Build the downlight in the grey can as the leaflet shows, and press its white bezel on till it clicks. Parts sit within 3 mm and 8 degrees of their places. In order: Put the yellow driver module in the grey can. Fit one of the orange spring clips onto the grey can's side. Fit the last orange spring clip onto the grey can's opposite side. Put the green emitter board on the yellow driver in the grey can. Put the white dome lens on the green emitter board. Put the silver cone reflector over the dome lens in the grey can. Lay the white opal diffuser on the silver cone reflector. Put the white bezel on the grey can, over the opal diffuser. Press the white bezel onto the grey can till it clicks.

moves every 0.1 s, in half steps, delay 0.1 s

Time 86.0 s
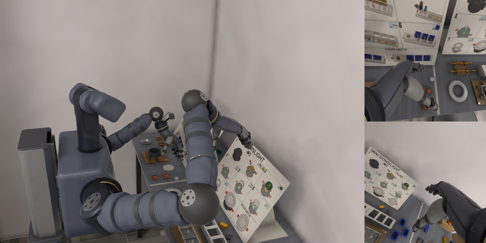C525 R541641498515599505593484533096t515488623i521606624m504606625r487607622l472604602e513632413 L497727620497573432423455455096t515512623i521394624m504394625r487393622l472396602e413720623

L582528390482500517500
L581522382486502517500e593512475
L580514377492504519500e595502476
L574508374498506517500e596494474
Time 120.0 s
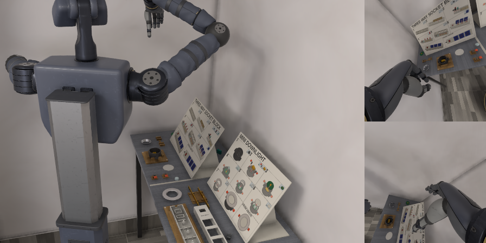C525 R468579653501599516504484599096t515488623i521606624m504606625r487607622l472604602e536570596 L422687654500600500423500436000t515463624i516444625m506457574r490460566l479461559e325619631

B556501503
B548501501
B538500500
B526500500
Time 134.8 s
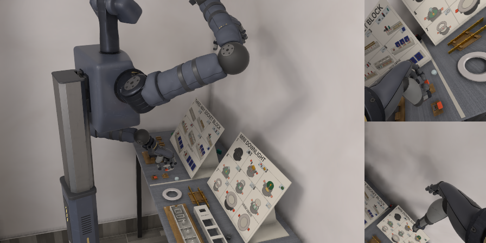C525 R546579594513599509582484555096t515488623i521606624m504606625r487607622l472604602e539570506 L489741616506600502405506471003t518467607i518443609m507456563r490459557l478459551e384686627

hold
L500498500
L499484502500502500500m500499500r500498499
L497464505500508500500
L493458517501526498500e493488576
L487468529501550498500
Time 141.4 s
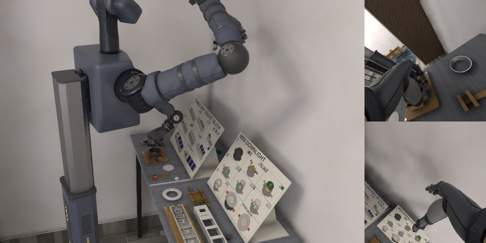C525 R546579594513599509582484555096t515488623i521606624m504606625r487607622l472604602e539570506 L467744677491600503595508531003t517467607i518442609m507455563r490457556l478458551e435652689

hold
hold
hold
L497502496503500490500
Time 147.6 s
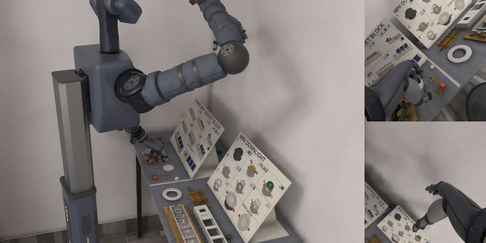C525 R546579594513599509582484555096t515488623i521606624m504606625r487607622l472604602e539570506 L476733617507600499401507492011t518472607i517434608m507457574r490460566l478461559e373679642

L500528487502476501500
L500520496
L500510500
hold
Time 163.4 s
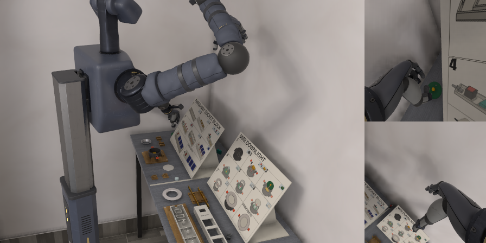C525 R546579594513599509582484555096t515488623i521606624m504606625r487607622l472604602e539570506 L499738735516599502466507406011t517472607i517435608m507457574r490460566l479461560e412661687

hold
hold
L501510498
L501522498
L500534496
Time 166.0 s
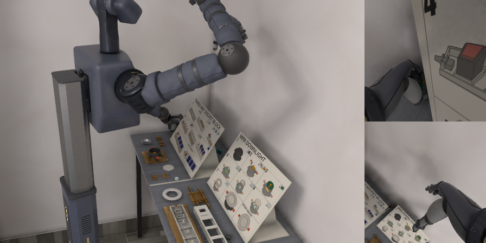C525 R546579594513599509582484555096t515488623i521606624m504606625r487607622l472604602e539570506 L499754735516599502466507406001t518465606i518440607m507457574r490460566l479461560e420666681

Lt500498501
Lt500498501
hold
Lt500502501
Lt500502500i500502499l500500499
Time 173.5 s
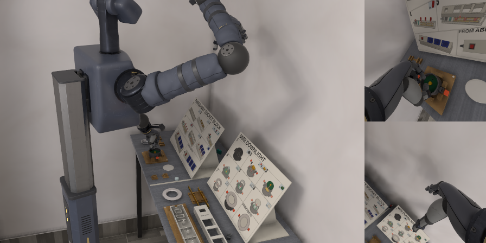C525 R546579594513599509582484555096t515488623i521606624m504606625r487607622l472604602e539570506 L470735664504600495466497406005t518467607i518438608m507457572r490460564l478461558e387668675

L488482505512500504500r500500502l501500501
L492496502510500503500
L495500502506500501500l500500501
Ll500500501
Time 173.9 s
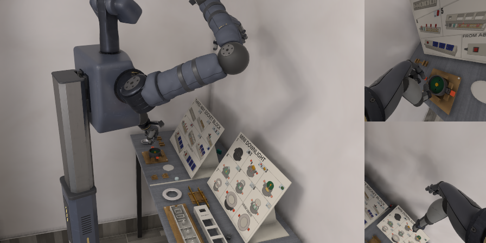C525 R546579594513599509582484555096t515488623i521606624m504606625r487607622l472604602e539570506 L469731665502600502466503406006t518468606i518438608m506457574r490460566l479461559e387668675

hold
hold
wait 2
L512500482t499508500i499492499
L526498460502502501500t499509501
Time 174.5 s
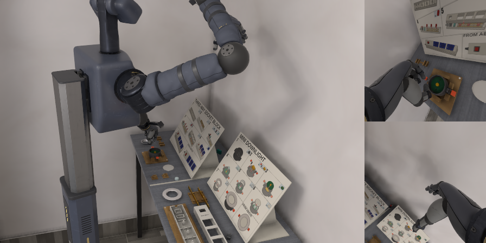C525 R546579594513599509582484555096t515488623i521606624m504606625r487607622l472604602e539570506 L469732664502600503466503406008t518470606i518436608m506457574r490460566l479461560e388669674

L541498440502506501500i499493500e546538470
L550500427502506501500t500503500e555542461
L554500420503506499500e560546453
L552500419501506498500e560542448
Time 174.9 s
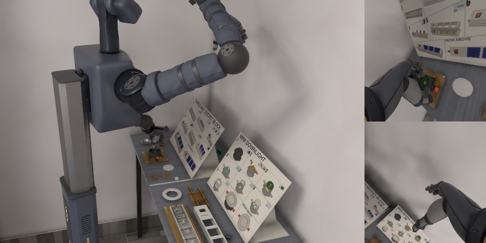C525 R546579594513599509582484555096t515488623i521606624m504606625r487607622l472604602e539570506 L477731652501600504463504407019t517477607i517430608m506457574r490460566l479461560e396675668

L552500419501508498500e560536448
L552500419501508498500e562532445
L552502419502506501500e563528443
L553502422502506501500e563522443
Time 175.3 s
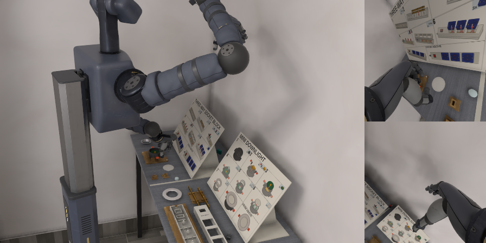C525 R546579594513599509582484555096t515488623i521606624m504606625r487607622l472604602e539570506 L490732632502600505457506410019t517477607i517429608m506457574r490460566l479461560e412685654

L554506420501508498500e561518442
L550512424501508498500e554514443
L537522443e538508455
L522530467500502500500
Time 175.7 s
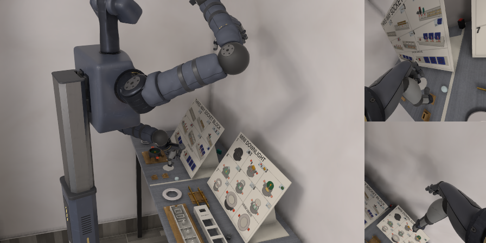C525 R546579594513599509582484555096t515488623i521606624m504606625r487607622l472604602e539570506 L500734617503600507453507412019t517477607i517429608m506457574r490460566l479461560e423688642

L508526486
L502516496
L500508500
hold
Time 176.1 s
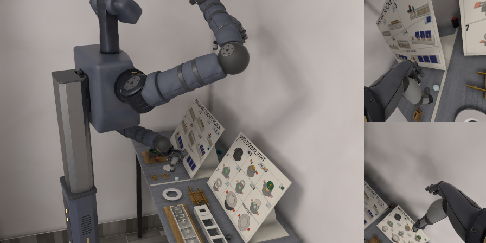C525 R546579594513599509582484555096t515488623i521606624m504606625r487607622l472604602e539570506 L501738615503600506453507412019t517477607i517429608m506457574r490460566l479461560e424688640

hold
hold
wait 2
L500508500
L499520497
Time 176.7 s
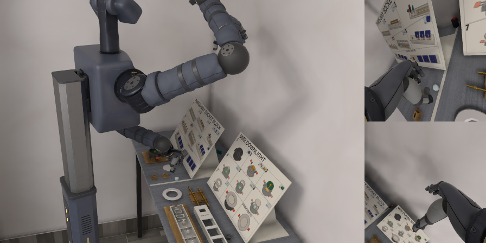C525 R546579594513599509582484555096t515488623i521606624m504606625r487607622l472604602e539570506 L501739615503600506453507412019t517477607i517429608m506457574r490460566l479461560e424688640

L500532496
L502538496
L501542498
L498540499
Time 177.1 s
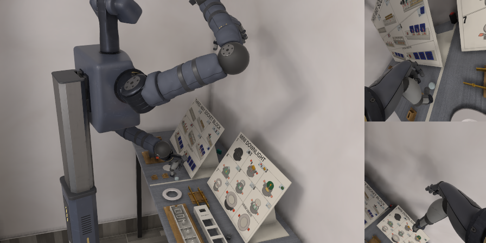C525 R546579594513599509582484555096t515488623i521606624m504606625r487607622l472604602e539570506 L502746615503600506453507412019t517477607i517429608m506457574r490460566l479461560e424689638

L498534499
L500526500e504500502
L500516500e504498505
L500508500
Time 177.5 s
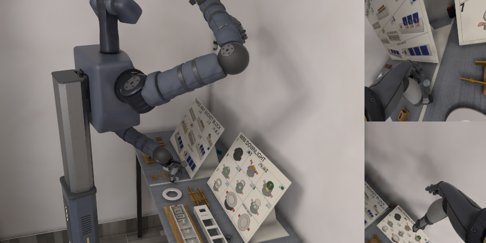C525 R546579594513599509582484555096t515488623i521606624m504606625r487607622l472604602e539570506 L501753615503600506453507412019t517477607i517429608m506457574r490460566l479461560e425689637

L500504500
hold
hold
Lt500496500i500504500
Lt500495500i500505500
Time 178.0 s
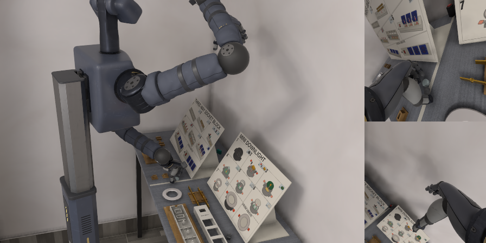C525 R546579594513599509582484555096t515488623i521606624m504606625r487607622l472604602e539570506 L501753615503600506453507412018t517476607i517430608m506457574r490460566l479461560e425689637

Li500505500
Lt500497500i500505500
Li500505500
Li501505500
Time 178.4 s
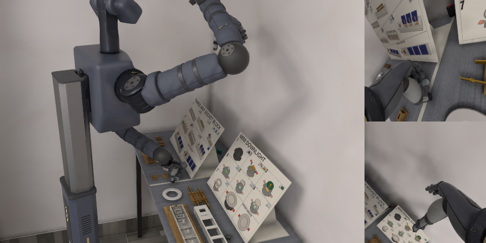C525 R546579594513599509582484555096t515488623i521606624m504606625r487607622l472604602e539570506 L501753615503600506453507412010t517471607i518436608m506457574r490460566l479461560e425689637

Lt501498500i501506500
Lt501497500i501506500
Lt500498499i500501499
Li500503497m500500499r500500499l500500499
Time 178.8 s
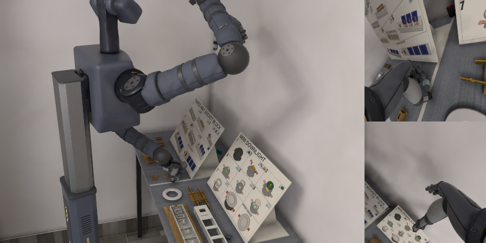C525 R546579594513599509582484555096t515488623i521606624m504606625r487607622l472604602e539570506 L502753615503600506453507412007t518471607i518440609m506457574r490460566l479461560e425689637

Lt500496497i501505496m500500497r500500497l500500497
Ll501500497
Lm500500497r500500497
L500496500m500500497r500500497l501499498
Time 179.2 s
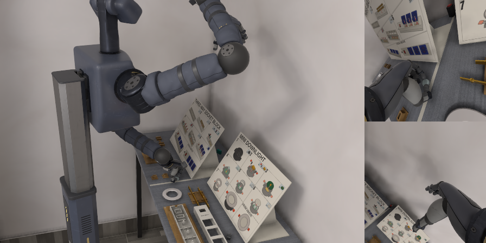C525 R546579594513599509582484555096t515488623i521606624m504606625r487607622l472604602e539570506 L501753615503600506453507412007t518470607i518439608m506457571r490460563l479461557e425689637

L500492500m501500497l501500498
L500486500m501500497r500500497l500500498
L500476500t499497498m500500497r500500497l500500498
L500458500
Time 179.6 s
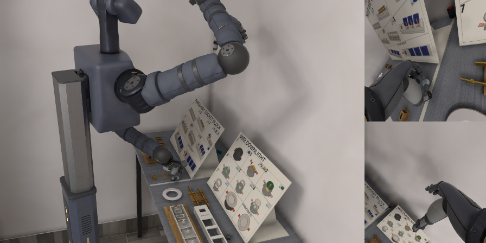C525 R546579594513599509582484555096t515488623i521606624m504606625r487607622l472604602e539570506 L502751615503600506453507412007t518469607i518439608m507457568r490460560l479460555e425689637

L500448500m500500497r500499497l500499498
L499456502
L499474502
L500488500m500499498r499499499l500499499
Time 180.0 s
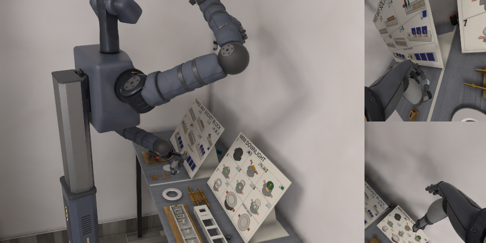C525 R546579594513599509582484555096t515488623i521606624m504606625r487607622l472604602e539570506 L501742615503600506453507412007t518469607i518439608m507457564r490459557l479459552e424689638

hold
hold
Lm500499500r500498499
L499496502
L497478505
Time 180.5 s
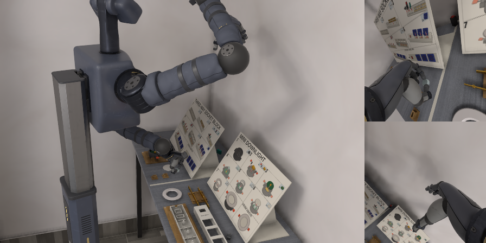C525 R546579594513599509582484555096t515488623i521606624m504606625r487607622l472604602e539570506 L502741615503600506453507412008t518469607i518439608m507455563r490457556l478459551e424689639

L491460513e495496522
L474458540e476492544
L456468569e454488564
L445482586e438482573
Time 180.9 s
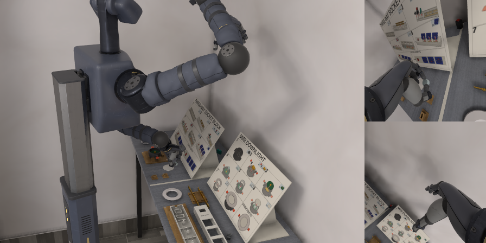C525 R546579594513599509582484555096t515488623i521606624m504606625r487607622l472604602e539570506 L496733623503600506453507412008t518469607i518439608m507455563r490457556l478459551e419687647

L445490591502500501500e434476571
L444496588e434468569
L444500588501500503500e434462569
L444502588e433456566
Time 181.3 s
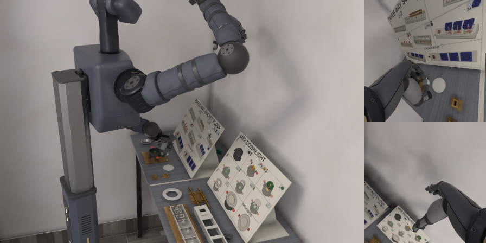C525 R546579594513599509582484555096t515488623i521606624m504606625r487607622l472604602e539570506 L484731642502600507453507412008t518469607i518439608m507455563r490457556l478459551e405680662

L446502589e435452563
L445504591502500501500e437446559
L445508586e442442553
L457516568501500503500
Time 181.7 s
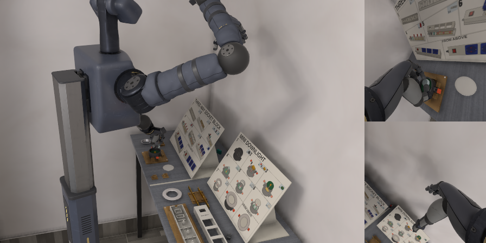C525 R546579594513599509582484555096t515488623i521606624m504606625r487607622l472604602e539570506 L474732659501600507453507412008t518469607i518439608m507455563r490457556l478459551e394672672

L471522546
L485520524
L496514507
L500508500
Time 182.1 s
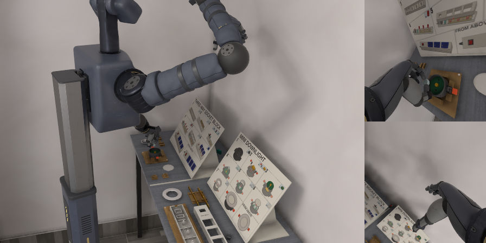C525 R546579594513599509582484555096t515488623i521606624m504606625r487607622l472604602e539570506 L469736667500600507453507412008t518469607i518439608m507455563r490457556l478459551e388666678

hold
hold
hold
hold
L510514490
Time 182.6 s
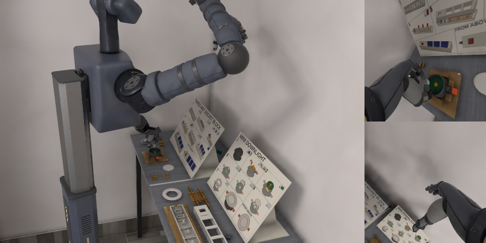C525 R546579594513599509582484555096t515488623i521606624m504606625r487607622l472604602e539570506 L469737667500600508453507412008t518469607i518439608m507455563r490457556l478459551e388666677

L517530482
L512530486
L505522496
L500514500
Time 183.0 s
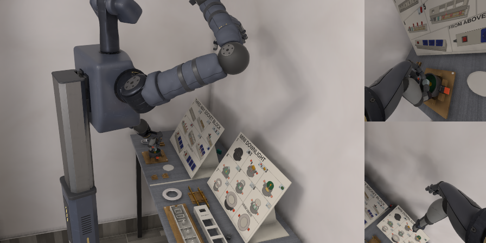C525 R546579594513599509582484555096t515488623i521606624m504606625r487607622l472604602e539570506 L471742665500600508452507412008t518469607i518439608m507455563r490457556l478459551e390670674

L499510502
hold
L500502500
hold
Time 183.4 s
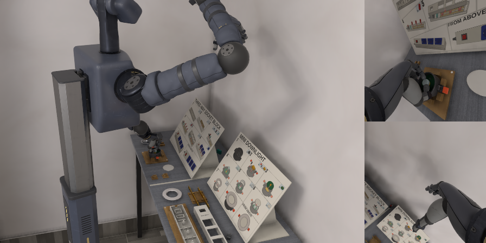C525 R546579594513599509582484555096t515488623i521606624m504606625r487607622l472604602e539570506 L471744665500600508453507412008t518469607i518439608m507455563r490457556l478459551e391670674

hold
Lt499498498i500505498
Lt500499499i500502499
Lt500501500i500499500
Lt500503500i500498500
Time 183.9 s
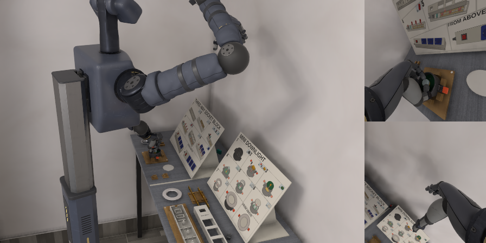C525 R546579594513599509582484555096t515488623i521606624m504606625r487607622l472604602e539570506 L471744665500600507453507412008t518469607i518438608m507455563r490457556l478459551e390670674

Lt500504500i500496500
hold
Lt500503501
hold
Lt500502501
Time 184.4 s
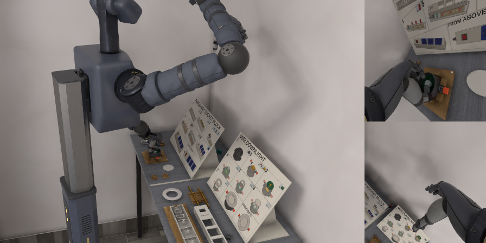C525 R546579594513599509582484555096t515488623i521606624m504606625r487607622l472604602e539570506 L471744665500600507453507412013t518473607i518434608m507455563r490457556l478459551e391670674

L499496497t500502501
L498490499
L500480500i500499500m500500502r500501501l500501501
L500472500t500498499m500501505r500501502l500501504
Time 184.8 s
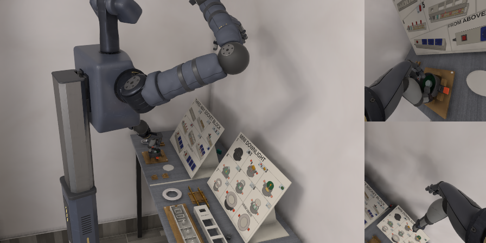C525 R546579594513599509582484555096t515488623i521606624m504606625r487607622l472604602e539570506 L471741665500600507452507412015t518475607i518434608m507455563r490457556l478459552e390669674

L500460500i500500499m500502507r500502506l500501503
L497452501m500501507r500501504l501502503e496482520
L493460505496500498500m500500506r500501507l501502503
L487476507492500498500r500501505l501501503
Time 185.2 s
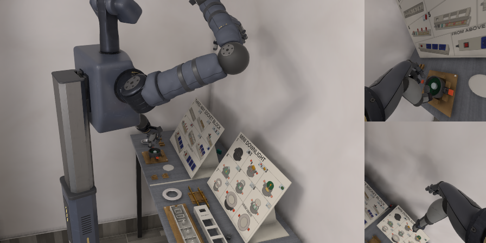C525 R546579594513599509582484555096t515488623i521606624m504606625r487607622l472604602e539570506 L470733665501600507453506412012t518473606i518434608m507457572r490459562l479461556e389666678

L488490505r500501503
L492496502496500498500r500500502l500500502
Lm500500501r500500501
hold
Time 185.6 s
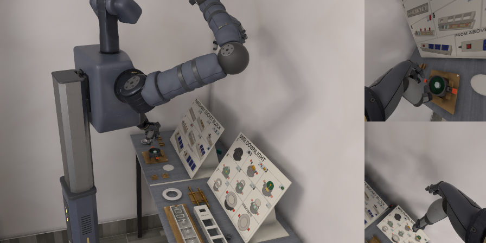C525 R546579594513599509582484555096t515488623i521606624m504606625r487607622l472604602e539570506 L469731666502600503453504412012t518472606i518434607m507456574r490460566l478461559e386663679

L500500500
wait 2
Lt500501501i499498502
Lt501506509i498491511
Lt501521517i497476517
Lt500531515i498469513
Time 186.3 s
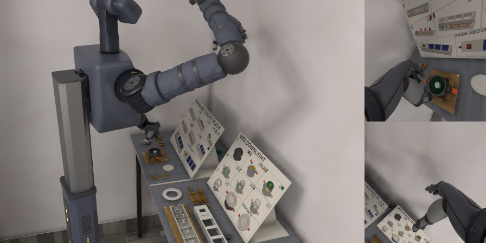C525 R546579594513599509582484555096t515488623i521606624m504606625r487607622l472604602e539570506 L469731666502600503453504412015t518474609i517431612m507456574r490460566l478462559e386663679

Lt498532507i500475505
Lt498519501i501484499
Lt497509499
Lt498503499
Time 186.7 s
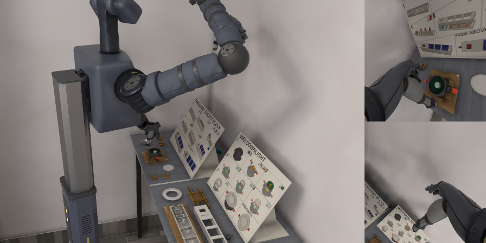C525 R546579594513599509582484555096t515488623i521606624m504606625r487607622l472604602e539570506 L469731666502600503453504412070t517510624i515395624m507456574r490460566l478462559e386663679

hold
L496500512500498500500t500488501i500508502
L489500533499494502500t500484502i500512502
L482500559497488501500t500485501i500512501
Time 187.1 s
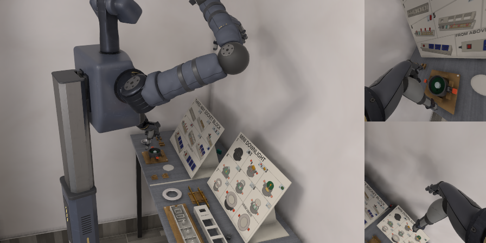C525 R546579594513599509582484555096t515488623i521606624m504606625r487607622l472604602e539570506 L468731667502600503454504412063t515505624i515399625m507456574r490460566l478462559e386662680

L476500578497484501500t500495500i500510500
L471500591497482501500t500497500i500504500
L469500595497482501500t500498500
L469504595499482502500t500494500i500503500m500500498r500500498l501499499e489454526
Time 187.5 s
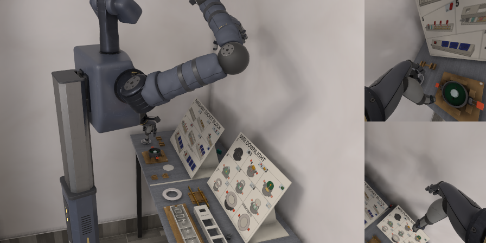C525 R546579594513599509582484555096t515488623i521606624m504606625r487607622l472604602e539570506 L463732684501600501464501407047t515496625i516410626m507456574r490460566l478462559e381653686

L472508594499482502500t500499500i500502500m499500500r500500499l501499501
L477516581497484501500t500497500i500504500m500500498r500500498l500499499
L483528552498490499500t500503500i499500500m500500501r500500501l500500501
L490530527500496500500
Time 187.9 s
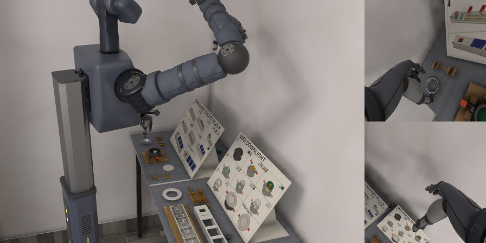C525 R546579594513599509582484555096t515488623i521606624m504606625r487607622l472604602e539570506 L458733701500600500475500403043t515492625i516413626m506456573r490460565l479461559e380648688

L495524509
L500512500i500499500
hold
hold
